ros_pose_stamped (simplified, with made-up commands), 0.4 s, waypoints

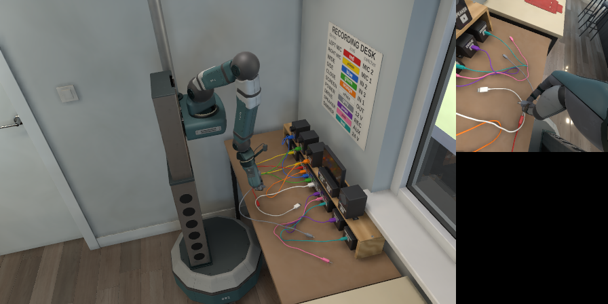R 244 -248 165, 37 31 -88, -22 -89 -40, 0, tips 17 37 124, 16 59 125, 7 45 63. Base. Camera -46 -1339 1219, 11 79 -60, 97 -21 -9
pose: {position: {x: 0.2440, y: -0.2481, z: 0.1649}, orientation: {x: -0.957, y: 0.147, z: -0.167, w: 0.185}}
gripper: {position: 0.0000}
thumb: {thumb_x: 0.0170, thumb_y: 0.0374, thumb_z: 0.1237}
index: {index_x: 0.0160, index_y: 0.0585, index_z: 0.1251}
middle: {middle_x: 0.0067, middle_y: 0.0448, middle_z: 0.0625}
base: {forward: 0.0000, left: 0.0000, turn_left: 0.000}

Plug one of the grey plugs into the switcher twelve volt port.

pose: {position: {x: 0.2416, y: -0.2275, z: 0.1158}, orientation: {x: -0.955, y: 0.141, z: -0.223, w: 0.135}}
thumb: {thumb_x: 0.0181, thumb_y: 0.0542, thumb_z: 0.1170}
index: {index_x: 0.0188, index_y: 0.0419, index_z: 0.1184}
middle: {middle_x: 0.0067, middle_y: 0.0448, middle_z: 0.0633}
base: {forward: 0.0001, left: 0.0000, turn_left: 0.000}
